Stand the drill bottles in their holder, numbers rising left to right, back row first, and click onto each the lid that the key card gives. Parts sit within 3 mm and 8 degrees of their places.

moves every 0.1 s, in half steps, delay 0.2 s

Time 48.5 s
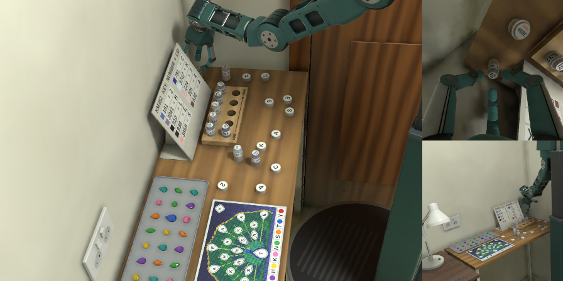C547 R463798609480598496487494401039t500473652i524514652m476514652e524731553

R498540499t500504500i496498500m504497500
R498532499
R500516500t500504501i496498500m504497500
Rt500504501i496498500m504497500
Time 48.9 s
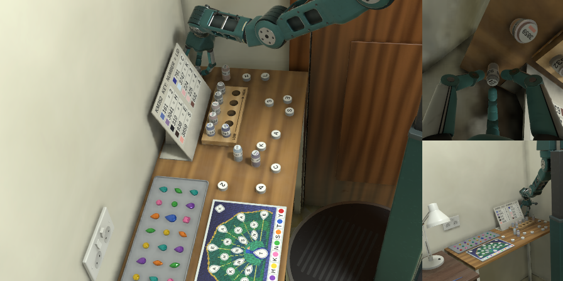C547 R463805609480598496487494401033t500476652i522513652m478513653e522727555

Rt500504500i496498500m504497500
R500498500t500506500i496498500m505497500
Rt500501500i499500500m505497500
R500494500t500504498i495497497m505497497
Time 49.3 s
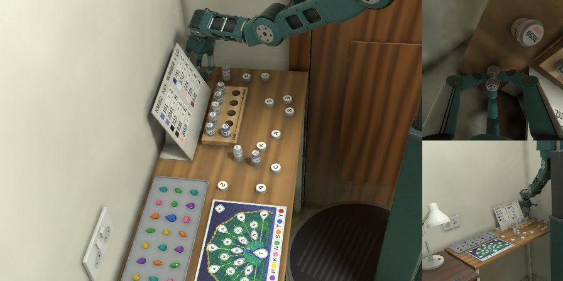C547 R463806609480598496487494401025t500480653i518511653m483510653e522727555

R500488500t500508495i489494494m510494494
R500482500
R500486500t500508497m508495496
hold
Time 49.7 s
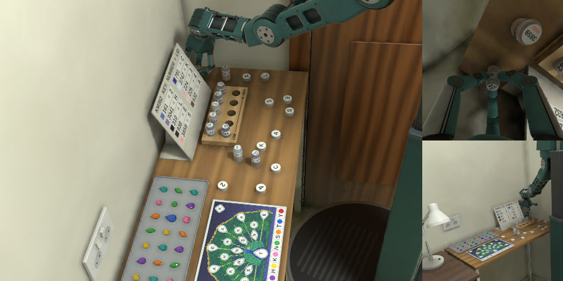C547 R463804609480598496487494401022t500481652i517510652m485509652e523728555

hold
R500500500
R500498500t500508496i490494495m509495495
R500488500i489493495e502492501
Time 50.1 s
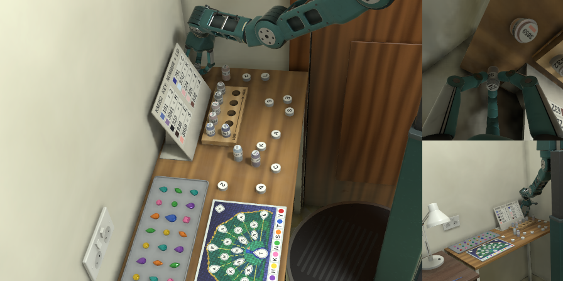C547 R463803609480598496487494401021t500481652i517510652m485509652e523729554

R500474500e502474501
R500458500t500509496m510495495e502464499
R500450500i489493494e503464497
R502456499i488493494e502466499
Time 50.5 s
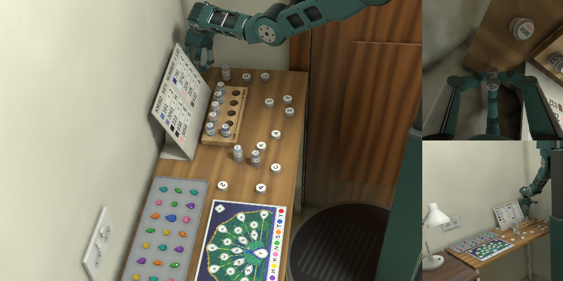C547 R463797609480598497487494401021t500481652i517510652m485509652e523724554

R501460498i488492494m510494495e502462499
R500468500i488492494m511494495e499458502
R500482500e497462503
Rt500510496i488492494
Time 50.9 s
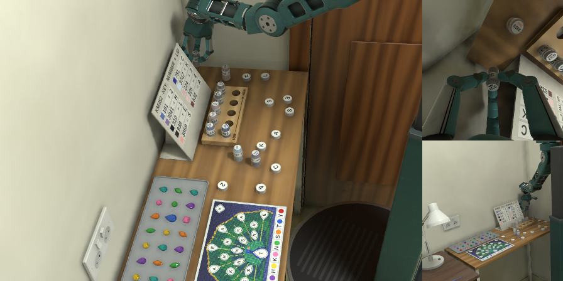C547 R463788609480598496487494401021t500481652i517510652m485509652e523716554

R500500500i487492493m511494494
Ri487491493m512494494
Ri487491493
hold
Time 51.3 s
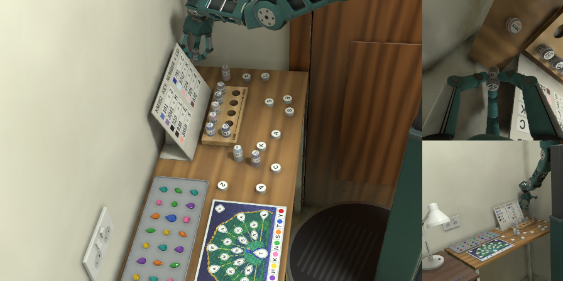C547 R463788609480598496487494401021t500481652i517510652m485509652e523714554

R515500498500504500500
R538500493498508499500
R560500487496512501500
R578498484496516501500i487491493m512494494
R588500472496518499500i487491493m512494494
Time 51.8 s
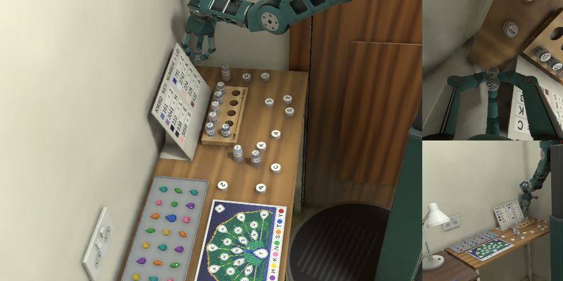C547 R468788608480598496483493402021t500481652i517510652m485509652e530721551

R587500459496518499500i487491493m512494494
R570500440498514499500i487491493m512494494
R547500420i487491493m512494494
R524500407501498498500i487491493m512494494
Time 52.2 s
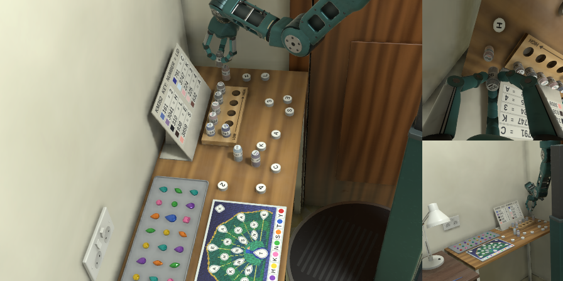C547 R486788600479598496471490405021t500481652i517510652m485509652e545734541

R506500402501494498500i487491493m512494494
R494500400500490500500i487491493m512494494
R488500400500488500500i487490493m512494494
R484502401502486501500i487490493m512494494
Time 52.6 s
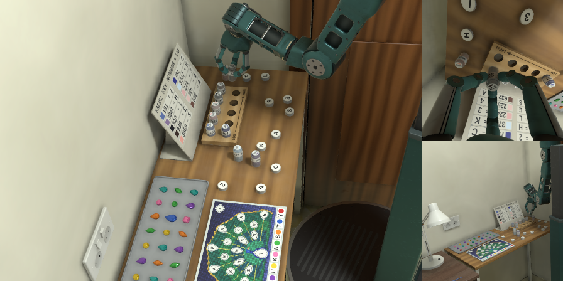C547 R491788580480598497472491404021t500481652i517510652m485509652e553740528

R484504401502486501500i487490493m512494494
R485516410502486501500i487490493m512494494
R487534425500486500500i487490493m512494494
R490544449500490500500i487490493m512494494
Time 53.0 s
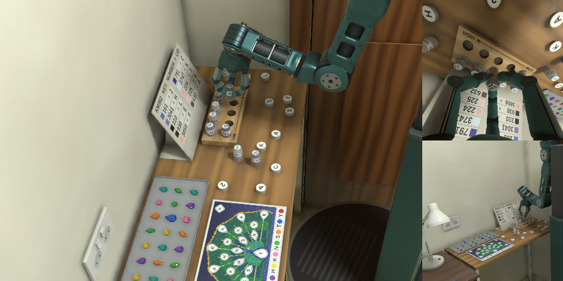C547 R488788558480598497482493402021t500481652i517510652m485509652e558742520

R497546476i487490493m512494494
R498532493i487490493m512494494
Ri487490493m512494494
R500502500i487490493m512494494
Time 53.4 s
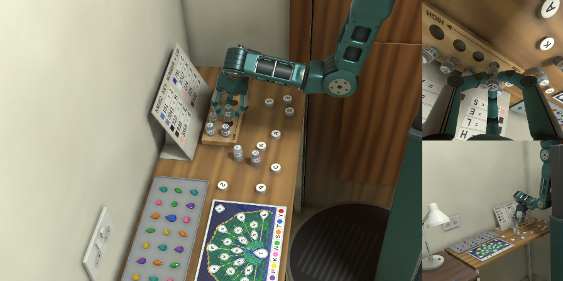C547 R487798549480598497487494401021t500481652i517510652m485509652e560742518

Ri487490493m512494494
Rt501511495i487490492m511494494
R498502499501500496500i487490492m511494494
R498508499503500490500i487490492m511494494
R496512499502500492500i488490493m511494495
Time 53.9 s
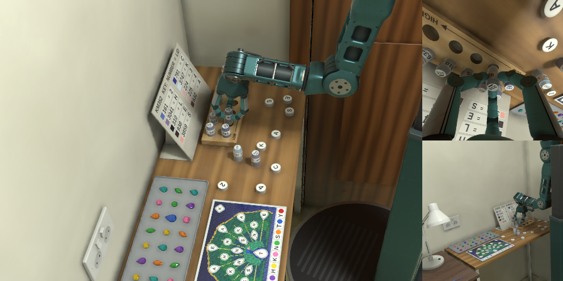C547 R486798549480598497487494401021t500481652i517510652m485509652e559742518

R498518499501500496500t501510496i489491494m510495495
R500520500t500504498i495496497m505498498
R502520501t500499500i501500500m500500499
R502514501t500499500m499500500
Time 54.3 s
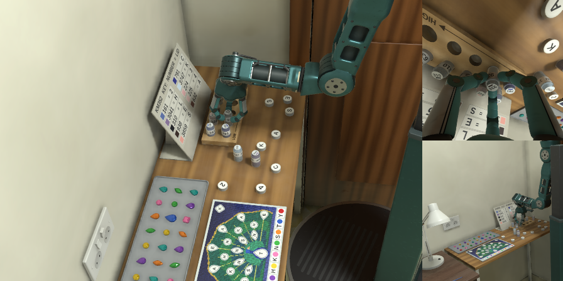C547 R486802549485599498487496401021t500481652i517510652m485509652e557742519

Rt500498500i501501500m499501500
Rt500498500i501501500m498501500
Rt500496500i503502500m497502500
Rt500497500
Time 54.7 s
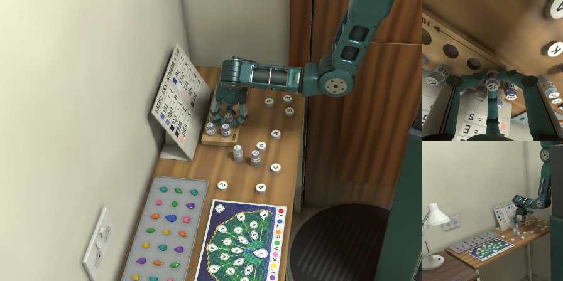C547 R486804549485599498487496401025t500479652i519511652m483510652e557742519

Rm497502500
Rt500499500
R500484500
R500462500t500499500i501501500m498501500
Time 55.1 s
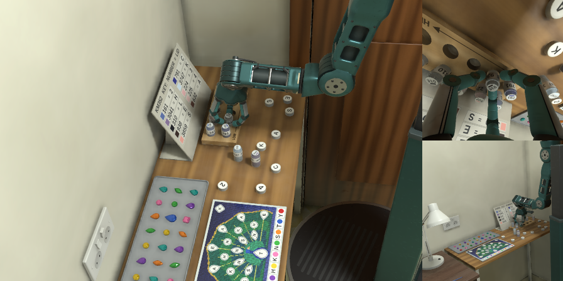C547 R486804549485599498487496401032t500476652i521512652m480512652e557742519

R507450485501496498500t500497500i502501500m497502501
R517448463502492494500i502501500
R529464438502488492500
R537484417503482490500
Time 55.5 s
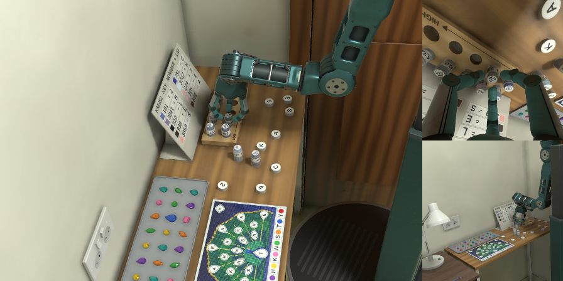C547 R487796547485599498489497401036t500474652i523513652m477513652e559742518

R542498408503478489500
R542500408503474489500
R541502412501474490500
R537504417499474489500
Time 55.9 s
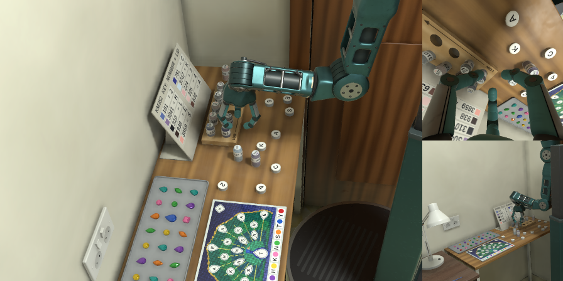C547 R496792529493600500503500400038t500472652i524514652m476514653e567743514

R529516438498478491500
R518528461499486496500
R508526481499494498500
hold
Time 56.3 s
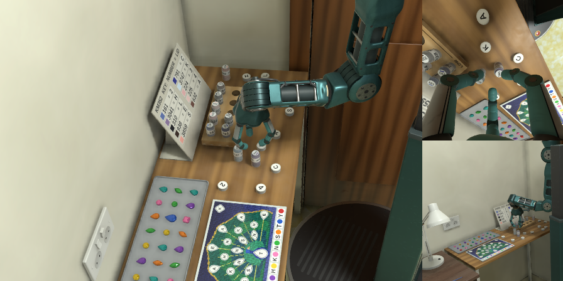C547 R503795514499600500520500402038t500472652i524514652m476514653e571743514

hold
hold
R501518498
R499538498t500503500i498499500m503498500
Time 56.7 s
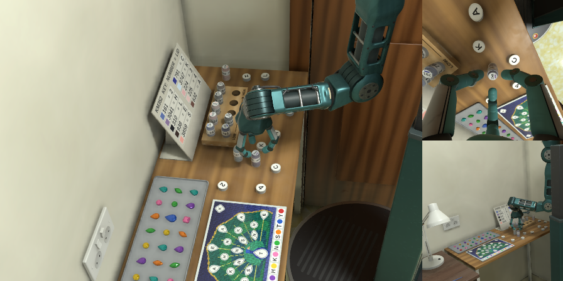C547 R504797512500600500521500402038t500472652i524514652m476514653e571743514

R500540500t500505500i496498500m505497500
R500530500t500505500
R500516500t500505500i496498500m505497500
R500504500t500505500i496498500m505497500
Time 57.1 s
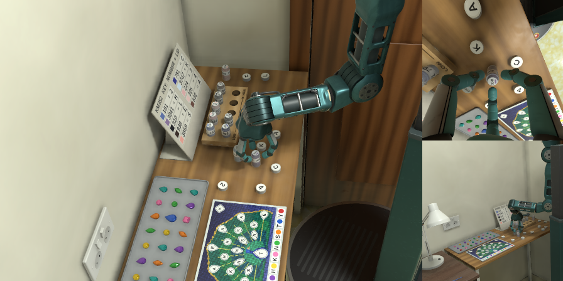C547 R504804512500600500521500402032t500476652i521512652m480512653e571743514

Rt500505500i496498500m505497500
R500498500t500505500i496498500m505497499
R500496500t500502499i497498499m504498498
R500492500t500506497i492495496m509495495
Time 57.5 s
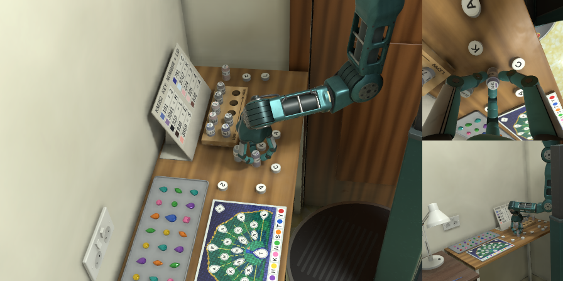C547 R504805512500600500521500402023t500481653i518511653m483510653e571743514

R500474500t500510495i487492493m514492492
R502452501t500511495i486492493m514492492
R499430504
R496422513
